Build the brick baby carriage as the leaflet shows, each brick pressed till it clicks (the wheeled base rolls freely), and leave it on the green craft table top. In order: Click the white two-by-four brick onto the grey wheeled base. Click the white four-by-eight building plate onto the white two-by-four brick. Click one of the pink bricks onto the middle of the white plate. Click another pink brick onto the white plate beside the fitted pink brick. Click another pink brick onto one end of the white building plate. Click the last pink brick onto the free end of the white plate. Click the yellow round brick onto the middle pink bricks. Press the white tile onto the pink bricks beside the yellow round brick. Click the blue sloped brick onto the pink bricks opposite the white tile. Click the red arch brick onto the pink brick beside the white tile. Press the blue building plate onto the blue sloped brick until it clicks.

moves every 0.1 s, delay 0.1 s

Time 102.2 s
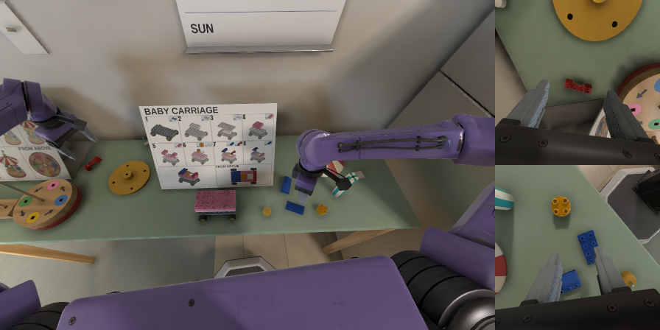C556 R551635311512598488447496415046e615549291 L353626352491600503465500406076e381554269

R543502482499510493500e530523463 L470532508501506503500
R531504484499508494500e519520474 L482526505501505502500
R518504489 L492517503
hold
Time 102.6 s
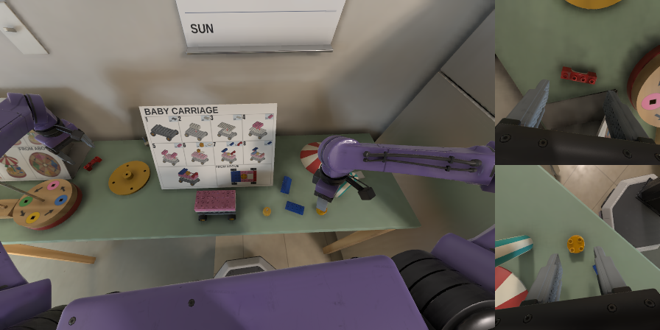C556 R565636305517597485437499422046e626557277 L343636354489599504459500409076e384564277

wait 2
R501500500
hold
R501502500
R501511500
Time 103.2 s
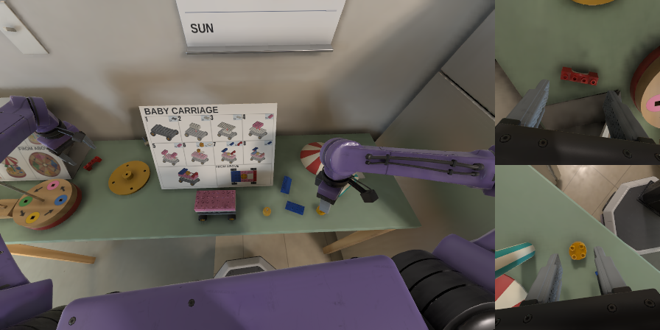C556 R566636304519597485437500423046e626557276 L343637354489599505458500409076e384564277

R501522501
R501531501
R501534501
R501531500501500500500
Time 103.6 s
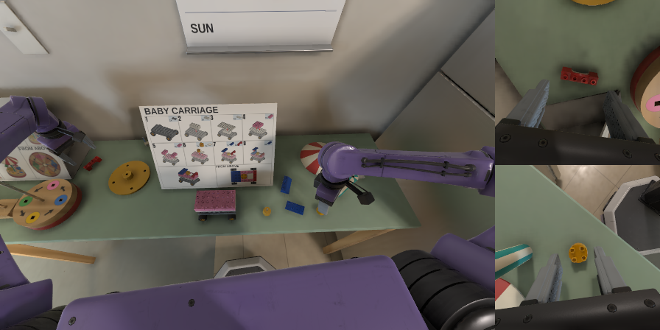C556 R566641305519597484437500423046e626558278 L343637354489599505459500409076e384564277

R500526500
R500517500
hold
hold
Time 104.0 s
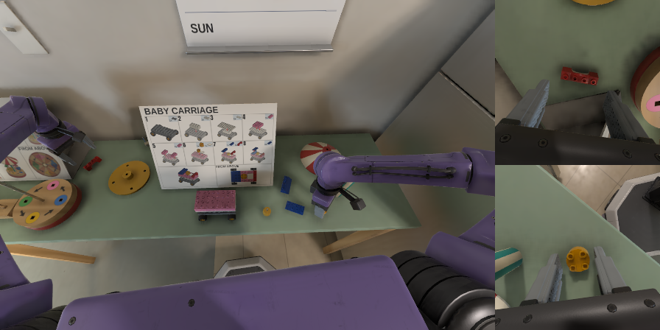C556 R566650305519597485437500423046e624559282 L343637354489599505459500409076e384564277

R500501500500500500474
hold
hold
hold
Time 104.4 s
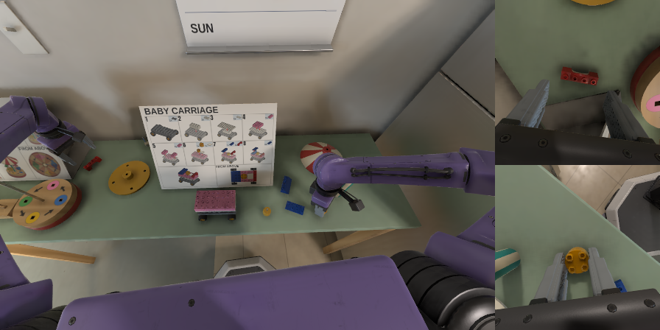C556 R566651305519597485437501423031e623559283 L343637354489599505459500409076e384564277

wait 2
R500492500
R499485500500501500500
R491481502500503501500e500494499
R480483505500506501500e488487514
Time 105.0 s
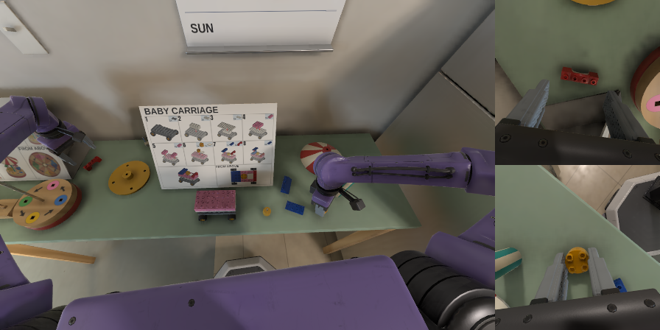C556 R566649305519597485436501423031e624558281 L343637354489599505459500409076e384564276

R464485510500511501500e474479531
R450486513501515500500e460473543
R439486514501517500500e450472547
R432486512501518501500e445475545
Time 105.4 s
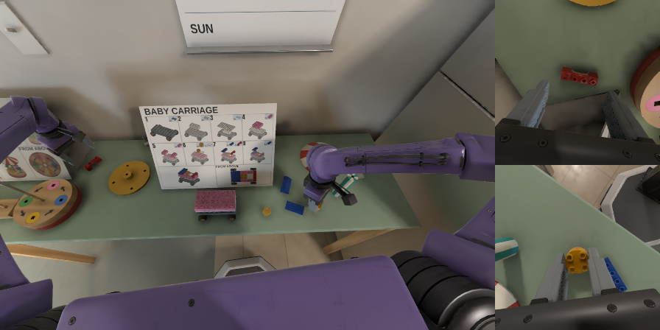C556 R555644308517597483428501431031e613550293 L343637354489599505459500409076e384564277

R429485509501519501500e442478540
R428484507501520502500e443481533
R429483503501520501500e443483527
R429482500501519501500e444484521
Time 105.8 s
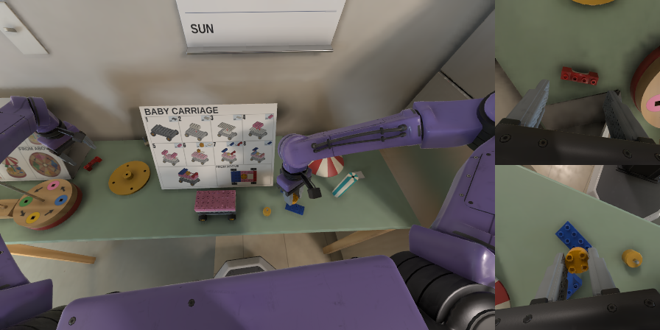C556 R534639311514597481415502447031e595544305 L343637354489599505459500409076e384564277

R429481496501519501500e445485517
R429480494500518501500e445486513
R430480493500518501500e445488509
R430482493500518501500e445491506
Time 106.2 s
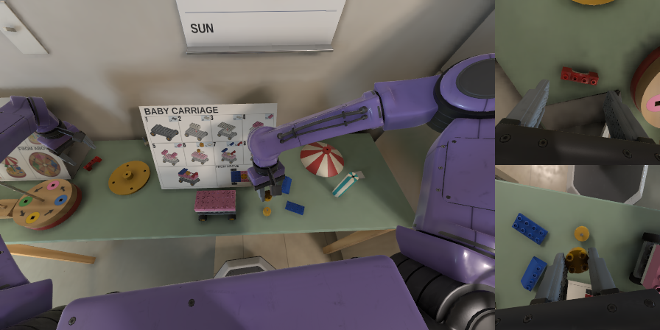C556 R515634310511597480407502463031e582540309 L343637354489599505459500409076e384564276

R430484495499517501500e445494504 L500500500
R431486496499517501500e446497502
R437489497499515501500e451500501
R445493498499514501500e458502499
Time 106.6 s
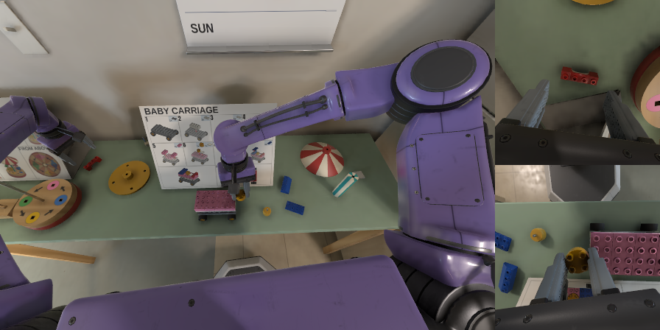C556 R493629308507597478402502480031e564537310 L343637354489599505459500409076e384564277

R458499498499511501500e467505499
R469503499500509501500e476506500
R482505500e486505500
R491505500500503501500
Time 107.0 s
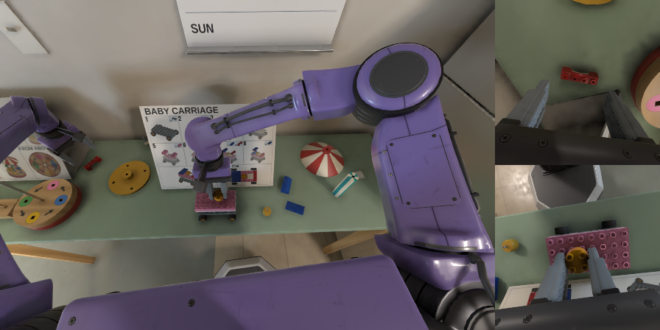C556 R478628307503597476400502493031e552539310 L343637354489599505459500409076e384564277

R497505500
hold
hold
hold
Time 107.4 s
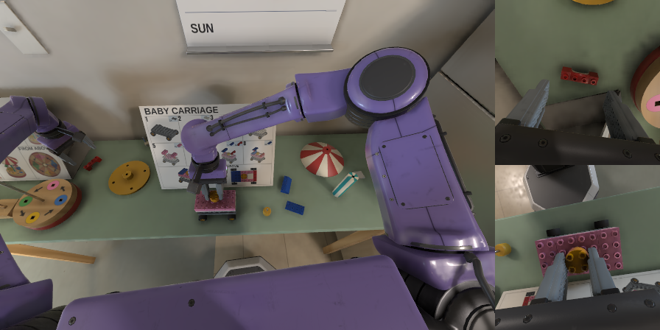C556 R475629307502597476400501496031e550540310 L343637354489599505459500409076e384564277

hold
R500500500500502500500
R499501499500503500500
R499502500
R500504500
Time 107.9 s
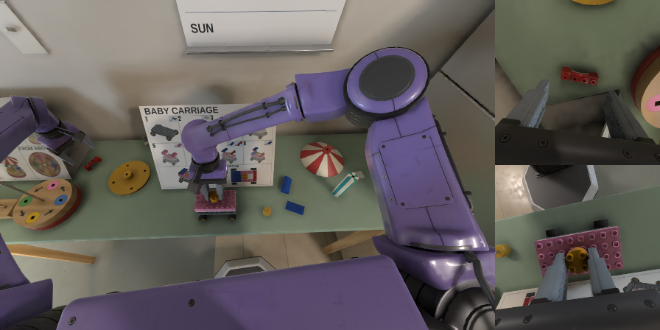C556 R475629307502597476400501498031e550540310 L343637354489599505459500409076e384564277

R500505501
R500505500
R500503499
R500502498
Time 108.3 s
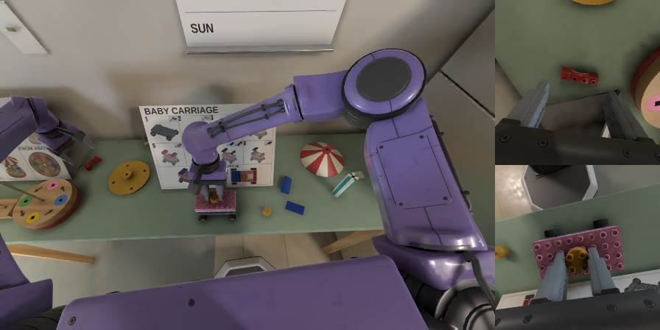C556 R475631307501597476400501499031e549540311 L343637354489599505459500409076e384564277

R500504499
R500506499
R500509499500500500500
R501511499
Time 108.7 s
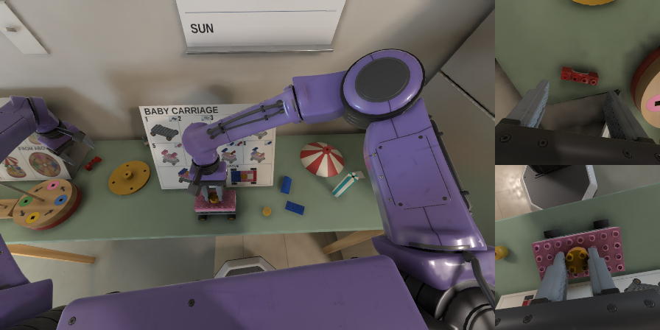C556 R475631308501597476400501499031e549540311 L343637354489599505459500409076e384564277

R501510499
hold
R501506499
R501503499
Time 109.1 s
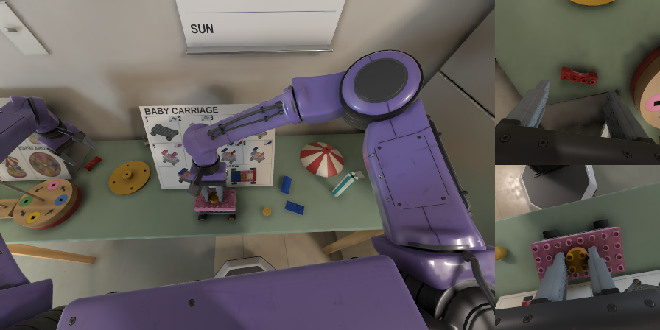C556 R475632308501597476400500499031e549541311 L343637354489599505459500409076e384564277

hold
R501502499
hold
hold
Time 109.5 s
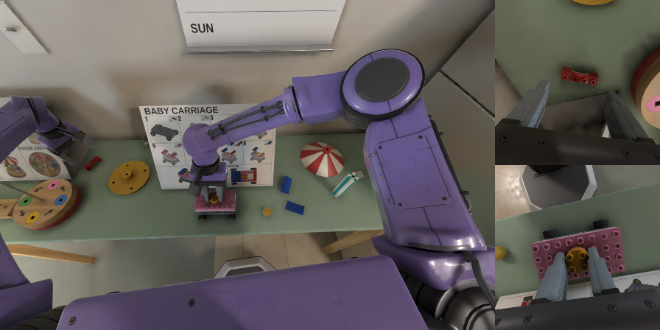C556 R475632307501597476400500499031e549540311 L343637354489599505459500409076e384564277

hold
hold
R500500500500500500500
hold
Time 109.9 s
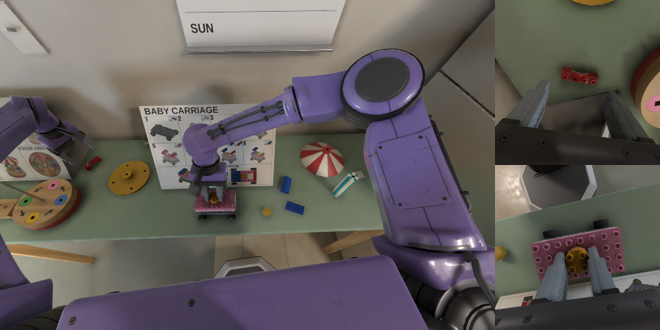C556 R475632307501597476400500499031e549540311 L343637354489599505459500409076e384564277

hold
hold
R500500500500500500513
hold
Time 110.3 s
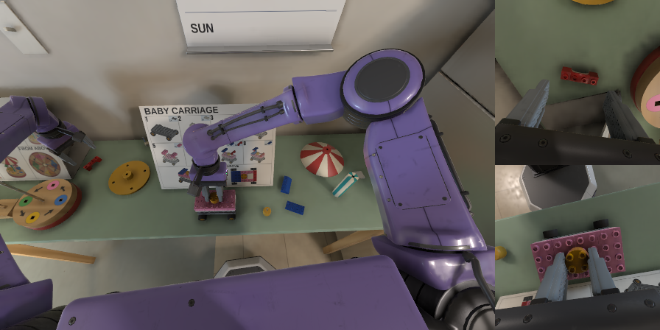C556 R475632307501597476400500499031e549540310 L343637354489599505459500409076e384564277

hold
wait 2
R501494500
R502486499
R504480501
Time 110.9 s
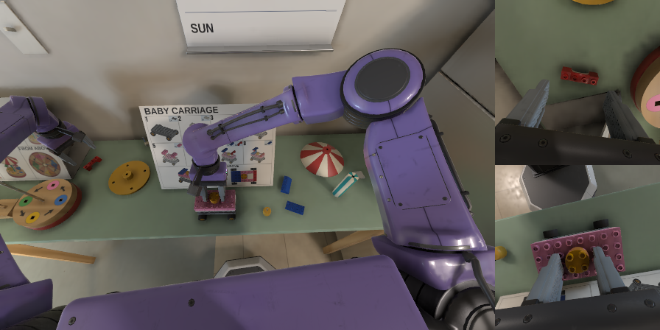C556 R475631307501597476400500499044e549540310 L343637354489599505459500409076e384564277

R507479502
R519483507501499500500
R533488512502498500500e532491498
R549494518503498500500e545493499
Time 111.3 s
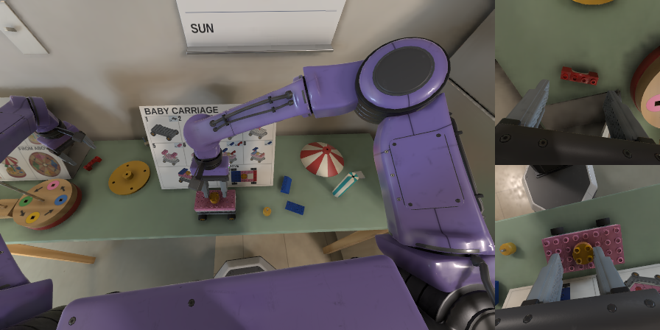C556 R478625309501597477400500498044e552536309 L343637354489599505459500409076e384564277

R560499521503499500500e554495498
R567503523503499500500e558497495
R569505525503499500500e559500492
R570506526503499500500e559503489
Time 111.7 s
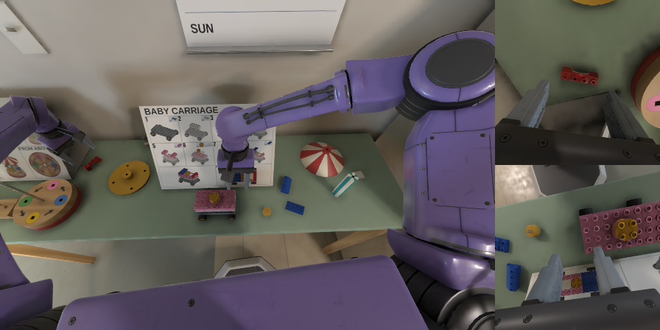C556 R496625315500598480400500497044e567534308 L343637354489599505459500409076e384564277

R569506528503499500500e557506487
R568505530503499499500e554508485
R568504532504499499500e551510483
R567502534e548511481
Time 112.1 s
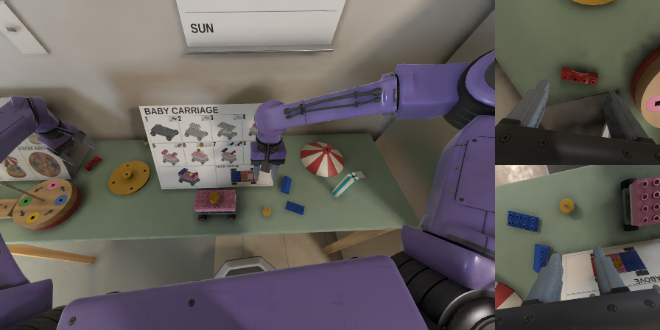C556 R517626324500599484400499496044e586536305 L343637354489599505459500409076e384564277

R566501536504500499500e544512480
R566500537504500499500e540514480
R566500537504499499500e537515480
R566500536e534516481
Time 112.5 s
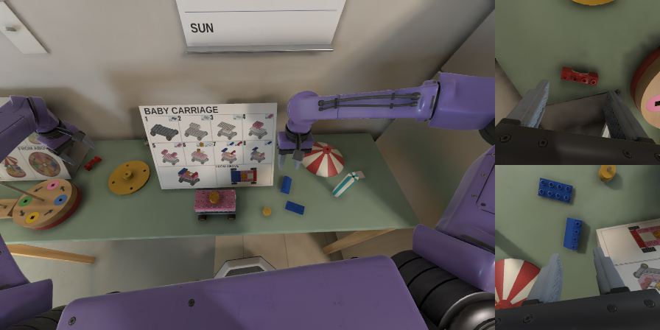C556 R538626335500599488400499496044e601539299 L343637354489599505459500409076e384564277

R567502534503498500500
R569504531503498500500
R571507527504497500500
R572509522504497499500e529523477
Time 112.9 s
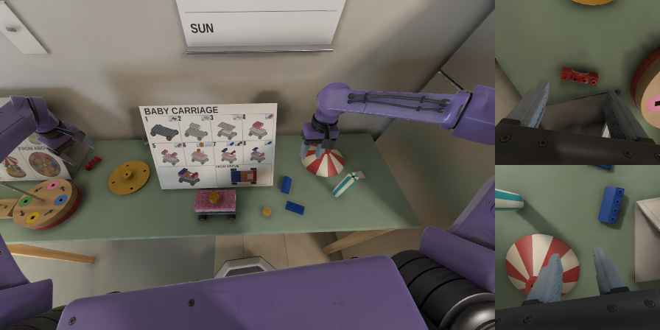C556 R558627346499600491400499493044e611545293 L343637354489599505459500409076e384564277

R572512518504496499500
R573514512504496499500
R573516507504496499500
R573516499503496500500
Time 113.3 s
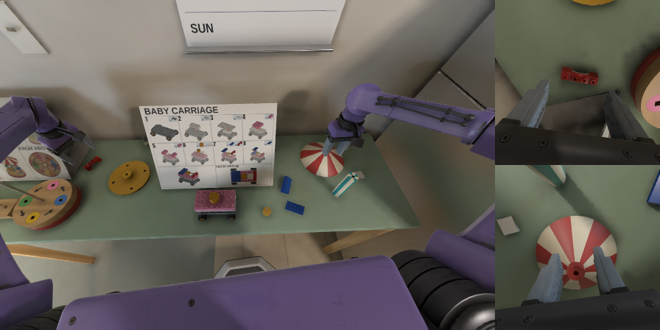C556 R581631351499600495401499489044e620552285 L343637354489599505459500409076e384564277

R571517492503496500500
R564516483503497500500
R555514475503497499500
R540511473
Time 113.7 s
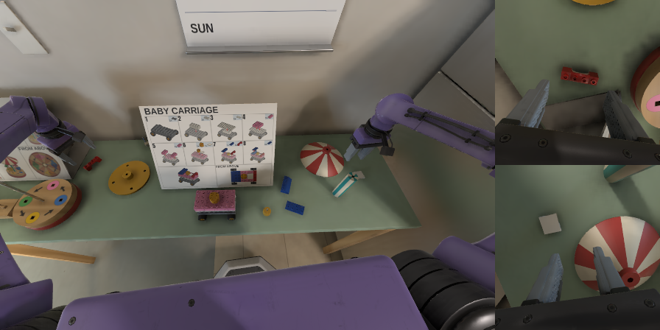C556 R602635349499600499401499485044e628561274 L343637354489599505459500409076e384564277

R527508475
R514504483
R507502491
hold
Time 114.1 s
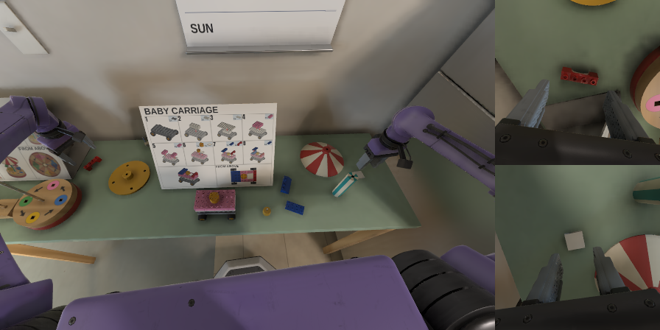C556 R611638342500600500401500484044e633573262 L343637354489599505459500409076e384564277

R501500499500500500500
hold
hold
R501511499
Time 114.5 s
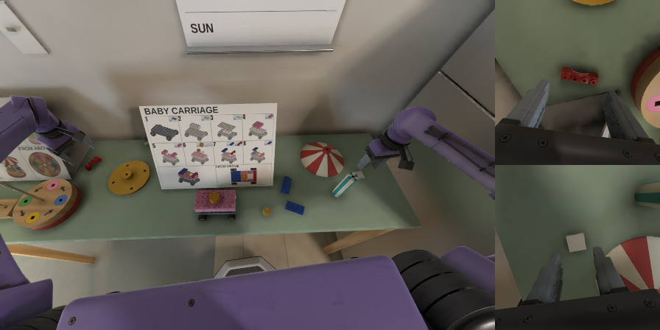C556 R611638341500600500401500484044e633574260 L343637354489599505459500409076e384564277

R501522499
R502532499
R502534499
R501532499
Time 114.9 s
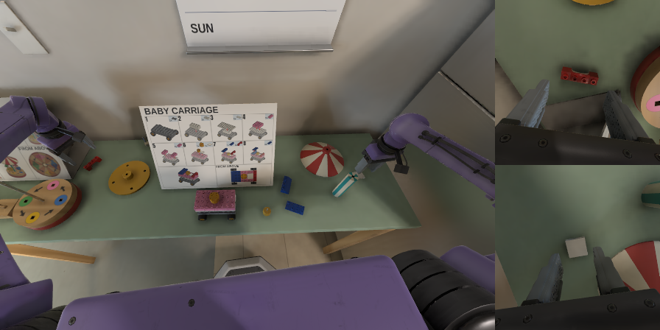C556 R612644341500600500401500484044e633574261 L343637354489599505459500409076e384564277

R500526499
R500517500
hold
hold
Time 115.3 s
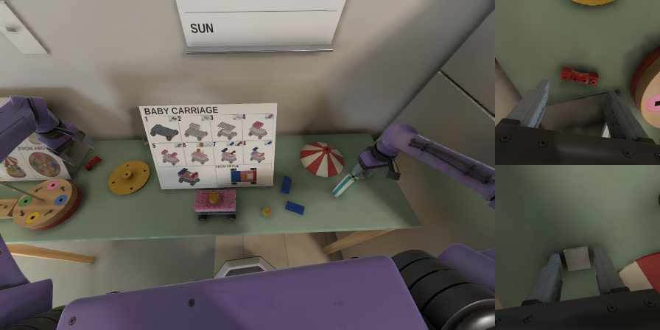C556 R612653341500600500401500484044e632572264 L343637354489599505459500409076e384564277

R500500500500500499476
hold
hold
hold
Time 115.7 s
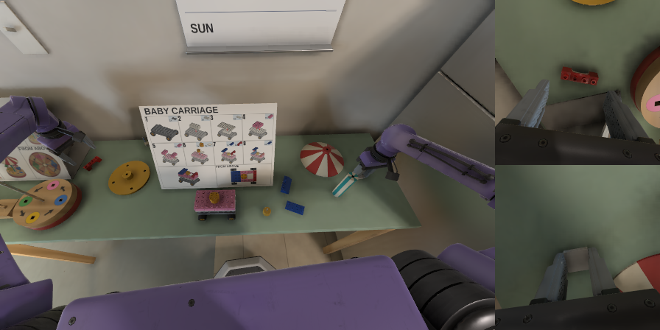C556 R612653341500600500401500484031e632572264 L343637354489599505459500409076e384564277

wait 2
R500492500
R499484502500499500500
R492476506500496501500
R483473510500493500500
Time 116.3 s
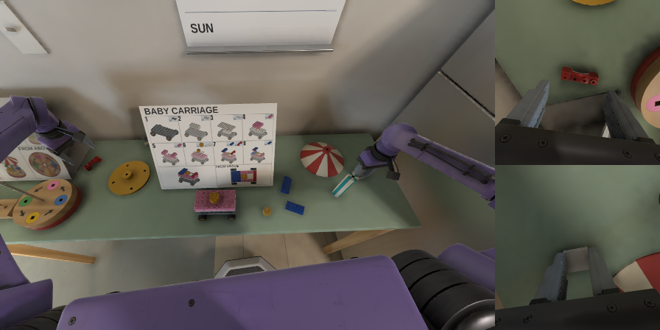C556 R612650341501600500401501483031e632572263 L343637354489599505459500409076e384564277

R467470515500490500500
R452469517500488500500e489471530
R440469516500486500500e485467534
R433472513500485501500e482468535
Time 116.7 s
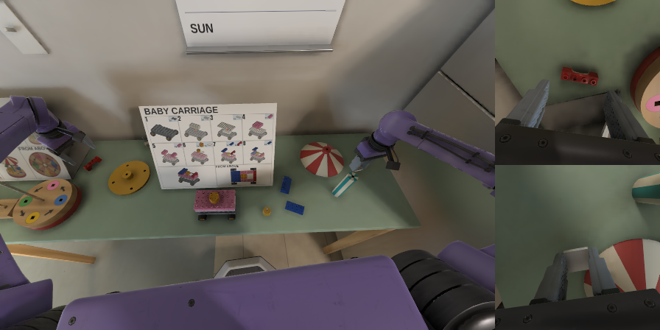C556 R604642345501600500403501475031e631567268 L343637354489599505459500409076e384564277

R430474510500485501500e478468536
R429476507500485501500e475469536
R428478503500484501500e473471534
R427479499500483500500e471473533
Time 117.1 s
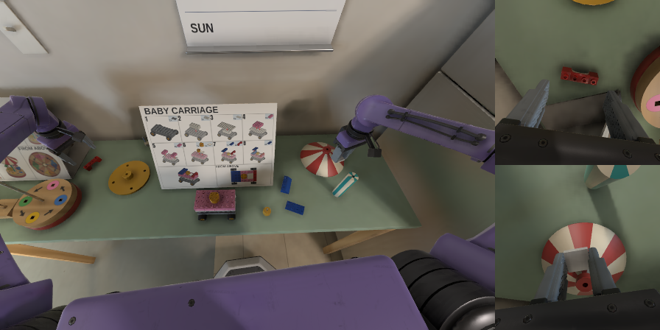C556 R583633349500600500408501460031e625556280 L343637354489599505459500409076e384564277

R427481493500482501500e470476530
R427483487500480501500e470478527
R429486479500478501500e472481523
R432489471500477501500e473483520
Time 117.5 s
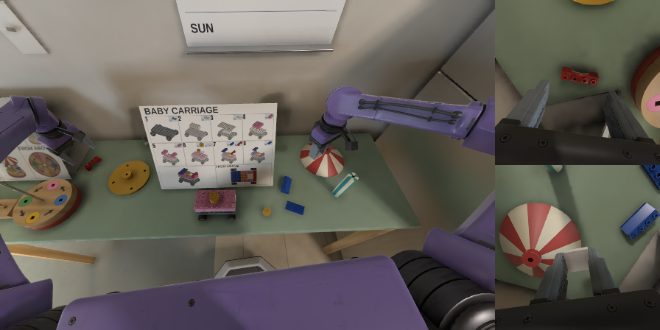C556 R560627348501600500418501443031e615548289 L343637354489599505459500409076e384564277

R435491463500476500500e474485518
R438493458500475500500
R440494455500474501500
R440495454500474501500
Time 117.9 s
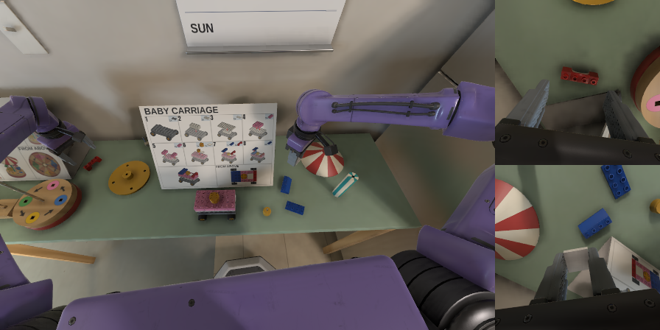C556 R536624336501600501438501422031e604541297 L343637354489599505459500409076e384564277

R439494456499475501500e463487519
R437494459499476501500e455489521
R435493463500477500500e450490521
R433493466500477501500e445492520
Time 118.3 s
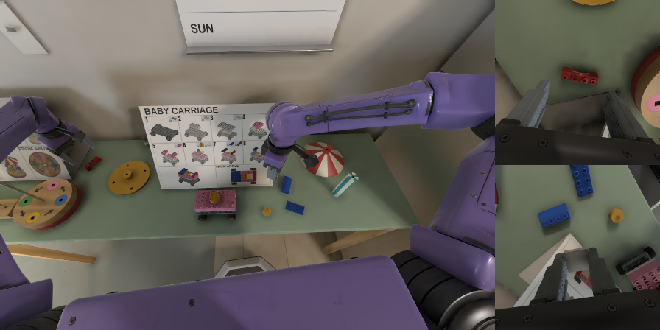C556 R517622322500600500461500408031e591537303 L343637354489599505459500409076e384564277

R431494469500477501500e440495519
R432497472500478501500e439499517
R437501476500479501500e442504514
R446506480500481501500
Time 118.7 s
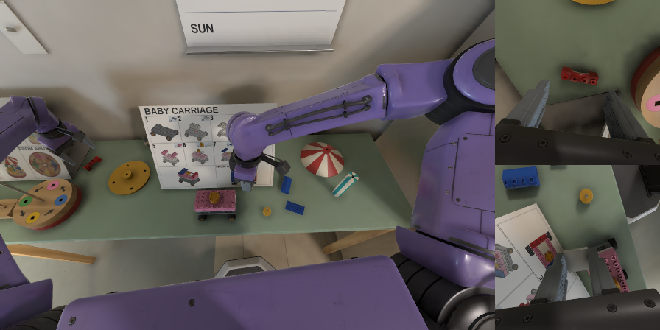C556 R499621314501600500481500402031e577535308 L343637354489599505459500409076e384564277

R461511486500485501500
R475514491500489501500
R487513495500493501500
R494510498
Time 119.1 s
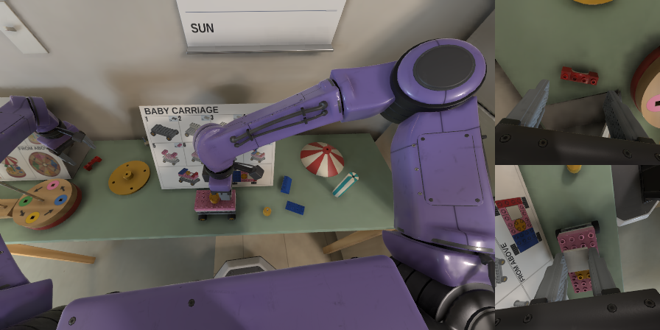C556 R485623308501600500500500400031e563538310 L343637354489599505459500409076e384564277

hold
R500503500
hold
hold
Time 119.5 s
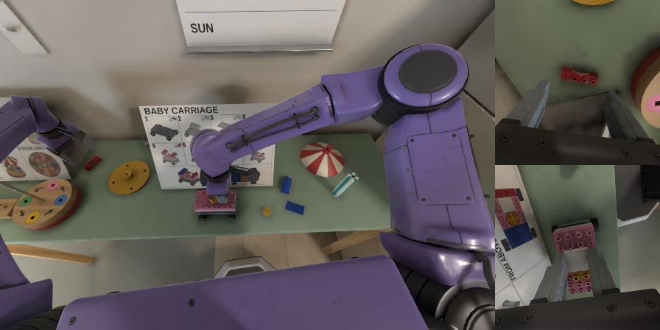C556 R483626307500600500503500400031e561539311 L343637354489599505459500409076e384564277

hold
R501504501
R502508502500501500500
R502513502
R502515501
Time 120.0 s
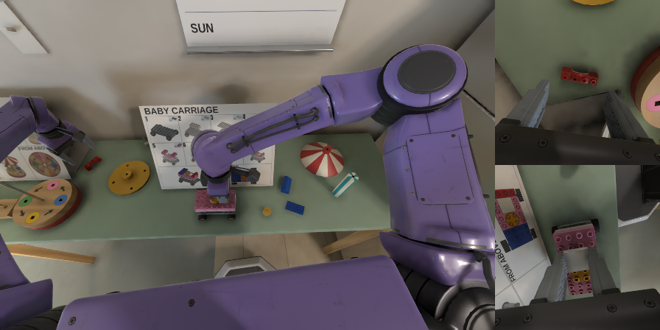C556 R483627308500600500502500400031e561540312 L343637354489599505459500409076e384564277

R501514501e498509504
R500511501
R499508500
R499506500
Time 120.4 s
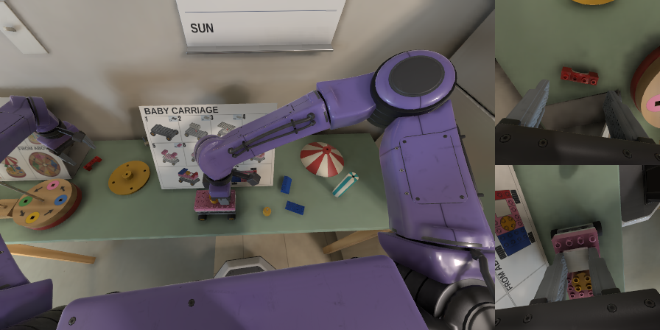C556 R484631308500600500502500400031e560542313 L343637354489599505459500409076e384564277

R499504499
R499503498
hold
R500502499
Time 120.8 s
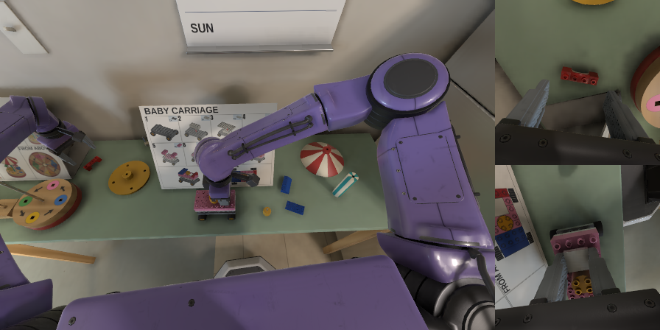C556 R483632308500600500502500400031e560543313 L343637354489599505459500409076e384564277

hold
hold
hold
hold
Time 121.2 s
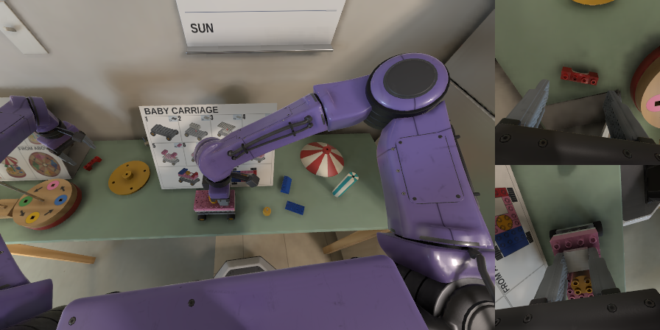C556 R483633308500600500502500400031e560543313 L343637354489599505459500409076e384564277

R501499500
R500497500500500500500
R500495500
R500494500
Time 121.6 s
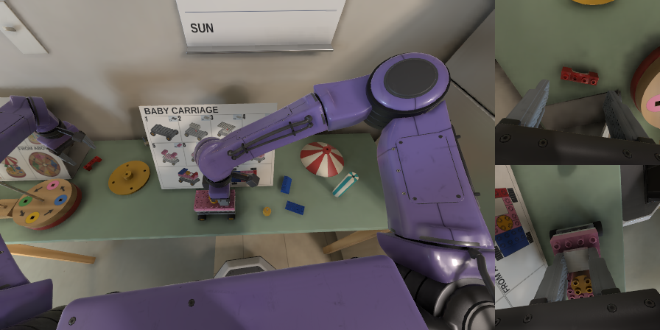C556 R483632308500600500502500400031e560542313 L343637354489599505459500409076e384564277

hold
R500499500
hold
R500502500
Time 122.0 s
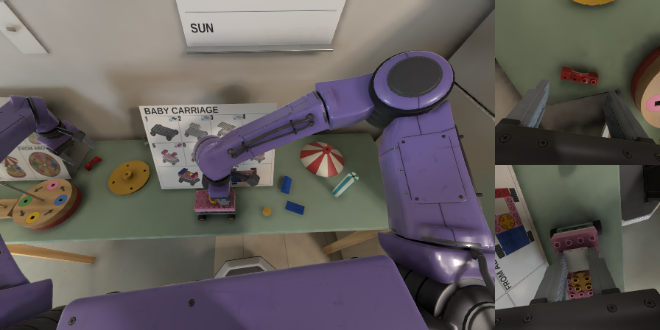C556 R483631308500600500502500400031e560542312 L343637354489599505459500409076e384564277

hold
hold
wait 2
R501501501
R500502501
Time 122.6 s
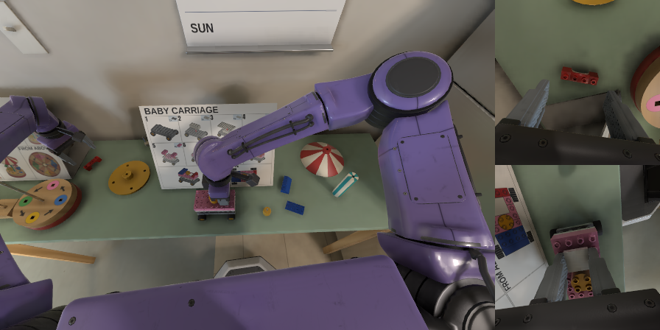C556 R483632308500600500502500400031e560542313 L343637354489599505459500409076e384564277

R500504500
R499504499
R499503498
hold
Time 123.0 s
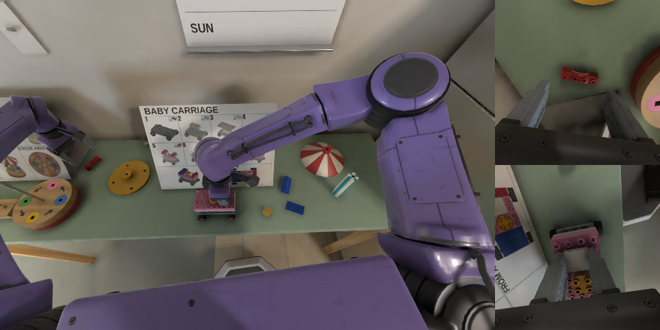C556 R483633308500600500502500400031e559542313 L343637354489599505459500409076e384564277

R500501500
hold
hold
hold
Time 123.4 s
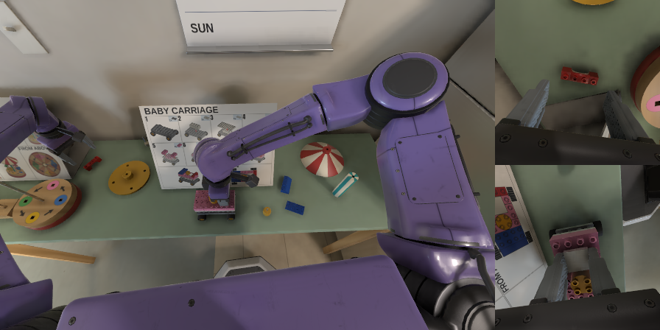C556 R483633308500600500502500400031e559542313 L343637354489599505459500409076e384564277

hold
R500501500500500500510
hold
hold
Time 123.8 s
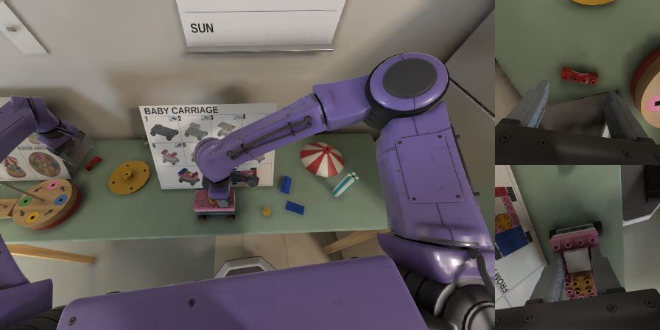C556 R483633308500600500502500400041e559542313 L343637354489599505459500409076e384564277

hold
R500499500
R500495500
R500491500
R500489500
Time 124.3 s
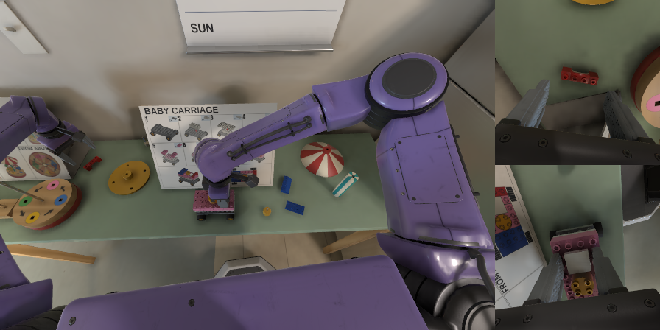C556 R483633308500600500502500400041e559542313 L343637354489599505459500409076e384564277

R501489500e504498499
R501492500
R501495500
hold
